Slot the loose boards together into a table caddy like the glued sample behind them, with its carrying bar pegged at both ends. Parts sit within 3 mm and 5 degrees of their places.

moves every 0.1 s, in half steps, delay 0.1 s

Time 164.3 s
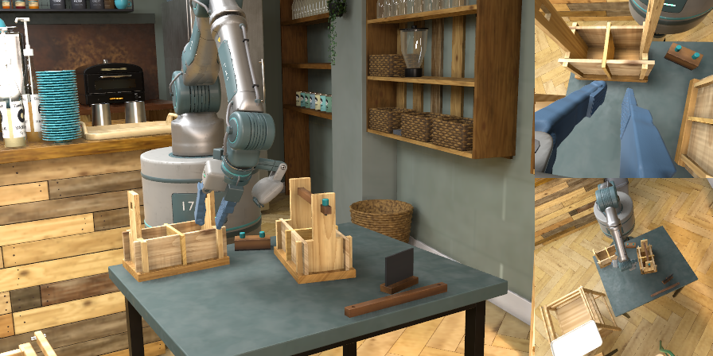C512 R470593579465583543593524529028e474468612

R575508444467522508500
R581508447468522506500
R584506448469524504500
R585504451468524502500
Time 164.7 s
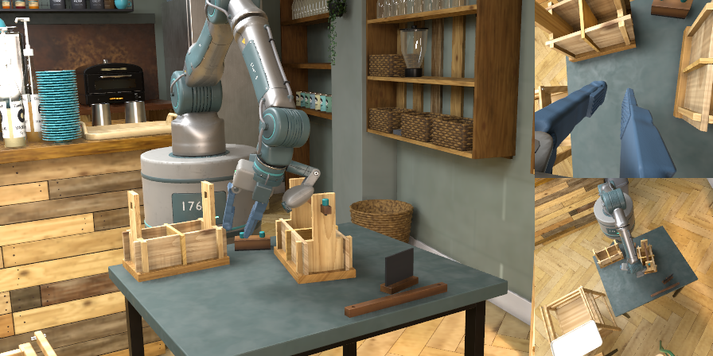C512 R487595566465589529593535507028e483472612

R588502455468524502500
R590502458469524500500
R593502462470524496500
R595502467471526495500
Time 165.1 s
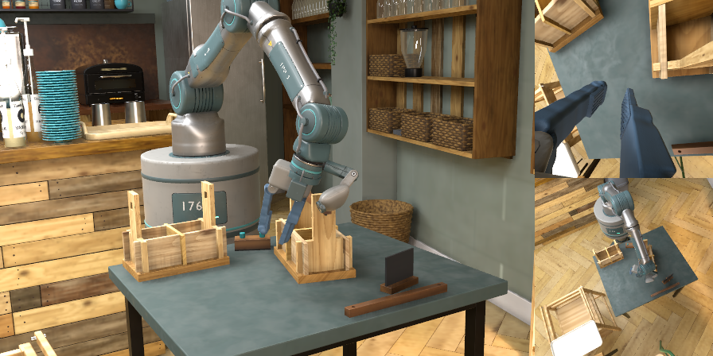C512 R506596556466593515592536482028e492477613

R598500471471526492500
R599500476471526490500
R600498479472526488500
R603498482474526489500
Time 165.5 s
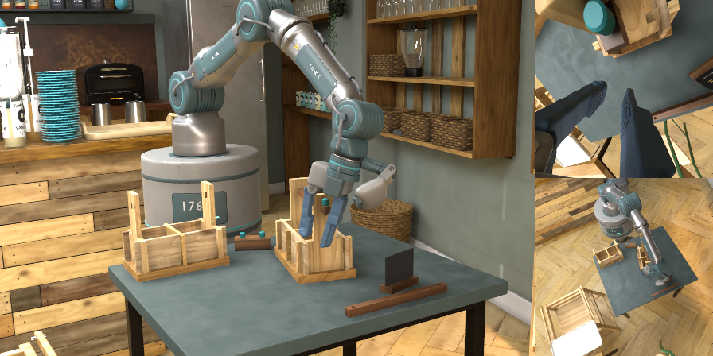C512 R527597549472596501587526458028e501482615

R603496487475526487500
R605496492477526484500
R606494495478526482500
R605494501479526480500
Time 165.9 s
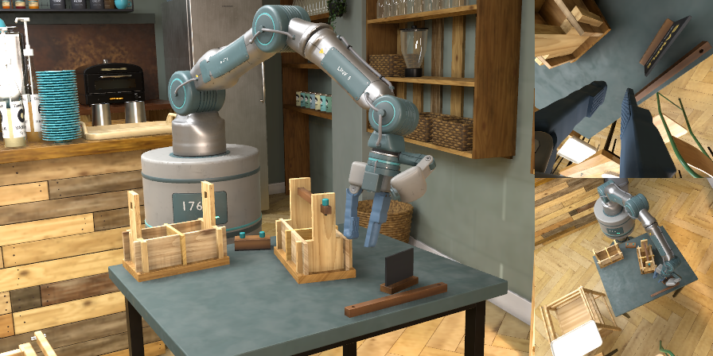C512 R549597546479597489578510439028e509488619

R605496506479526480500
R606502511481526479500
R605510515482526478500
R589526514486522479500
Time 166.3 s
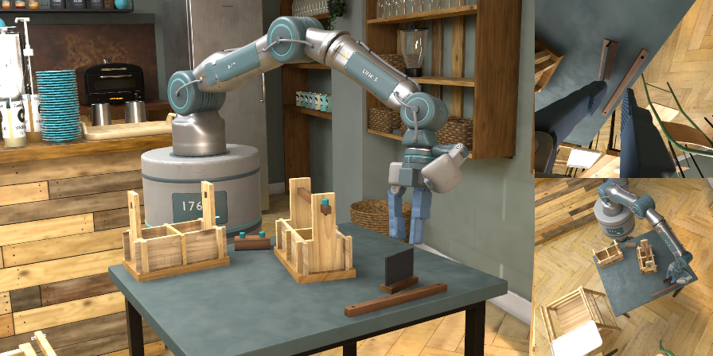C512 R572597547489597478565490424028e518495623

R569540515488518483500
R542544510493510487500
R520538505496504494500
R504524502
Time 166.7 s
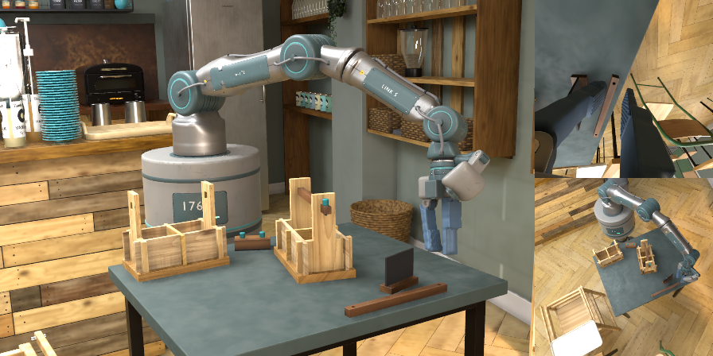C512 R588605549496596471552477418028e524505626

R496512503
R496502503
hold
hold
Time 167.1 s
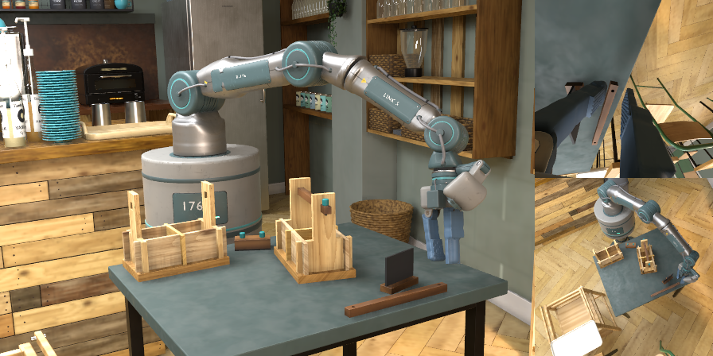C512 R589609549497596471552476418028e525508626

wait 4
R495494502
hold
hold
hold
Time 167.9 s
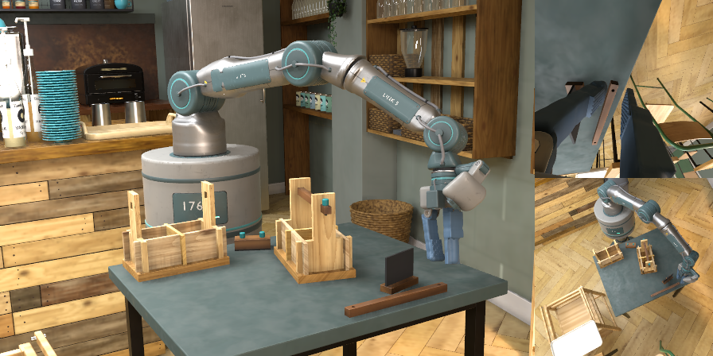C512 R588609549497596471552476418028e525507626

R494506499
R491520495
R490536493
R491544491500502500496
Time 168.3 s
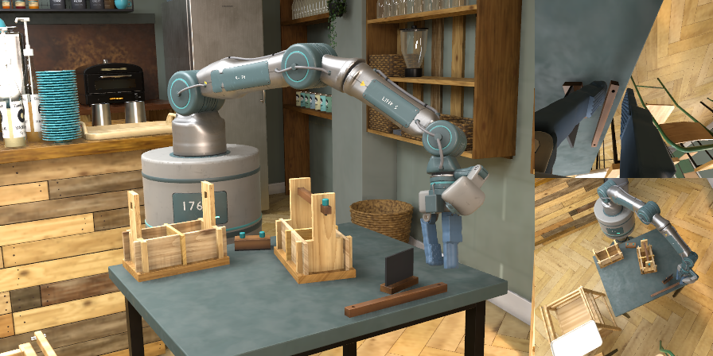C512 R587612548497596471552476418028e525509625

R493542496
R495536502498500499492
R497522505
R497510505
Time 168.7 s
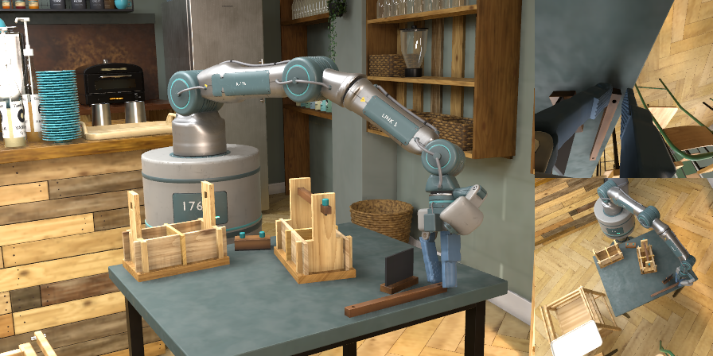C512 R586621547497595470551476417020e525517624

R498500504
hold
hold
R496496503500500500487
hold
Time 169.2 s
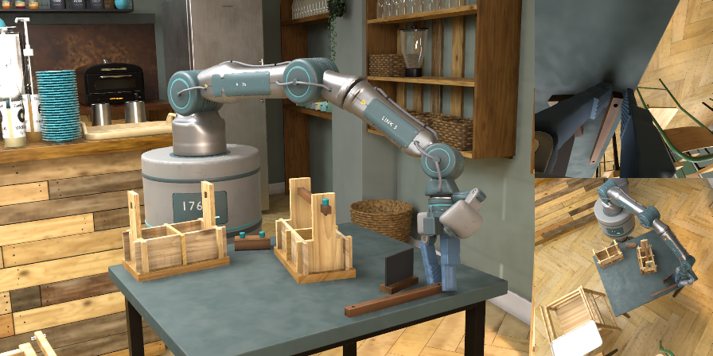C512 R587622547497595470551476418020e525518624

hold
hold
hold
hold
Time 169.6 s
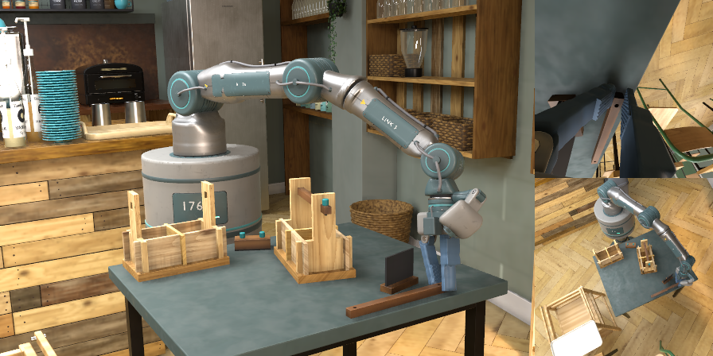C512 R586622547497595470551476417015e525518624

R496488503
R496480503
R497464501
R496452503
R496434503
